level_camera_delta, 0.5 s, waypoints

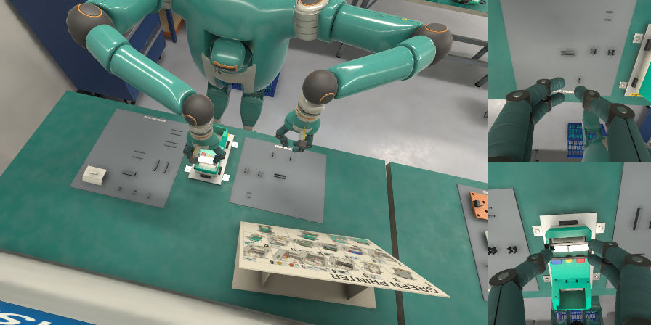R -72 666 355, 0 100 1, -98 0 21, 47, tips 0 -32 146, 12 33 147, -12 33 147. L 188 593 373, 0 100 0, -98 0 20, 12, tips 0 15 146, 12 -14 147, -12 -14 147. Base. Camera 761, 7 89 46, 100 -8 0

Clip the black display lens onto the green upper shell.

R502515499500500500485t500510498i500492499m500493499 L500500500500500500501t500500500i500500500m500501500 B500500500
